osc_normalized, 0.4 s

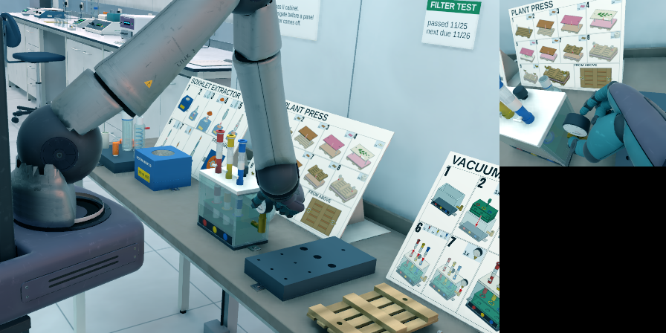R 558 3 904, 17 72 -67, 97 -25 -2, 24, tips 15 20 124, 15 74 126, 7 43 73, -10 40 63, -21 39 59. Base. Camera -375 -707 1340, 74 61 -29, 65 -76 7

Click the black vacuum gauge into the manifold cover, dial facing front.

[-0.202, -0.184, 0.404, -0.043, -0.002, -0.199, 0.48, 0.000, 0.000, 0.000, 0.000, 0.000, 0.000, 0.000, -0.001, 0.006, 0.001, 0.000, 0.016, 0.000, 0.000, 0.000, 0.000, 0.000, 0.000]
